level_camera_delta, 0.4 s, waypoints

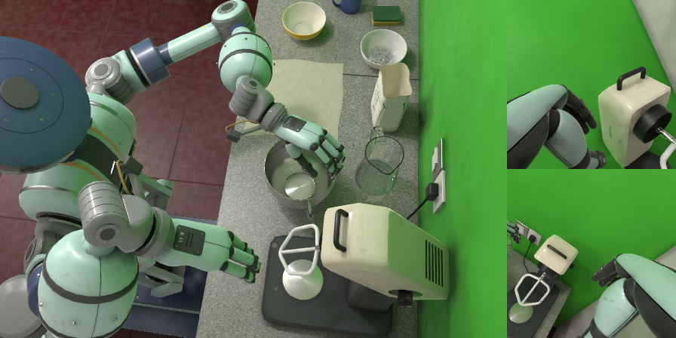R -113 724 198, 0 100 0, 99 0 -15, 96, tips 15 -12 123, 21 106 124, 4 106 125, -13 107 122. L 76 922 425, 44 76 -47, -72 62 32, 34, tips 15 -22 125, 21 -71 125, 5 -71 125, -13 -72 122. Camera 1360, -7 90 43, 100 7 0

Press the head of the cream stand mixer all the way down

R500500500500500500500 L529398409486483518499t500500500m500500500r500500500
